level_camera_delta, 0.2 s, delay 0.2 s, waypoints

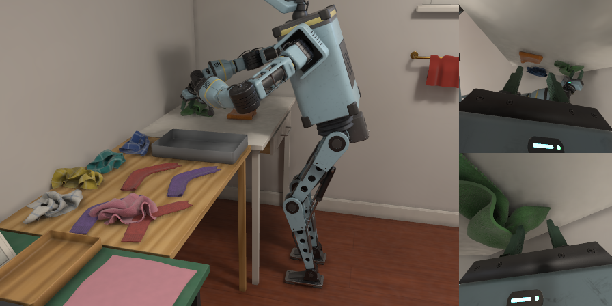R -252 664 2462, -37 84 40, -72 2 -70, 46. L -62 556 2072, 25 58 77, -95 0 31, 49. Base. Camera 1489, -1 36 93, 100 2 0

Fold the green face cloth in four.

R498519501500500500498 L500501500499500500500 B500500500
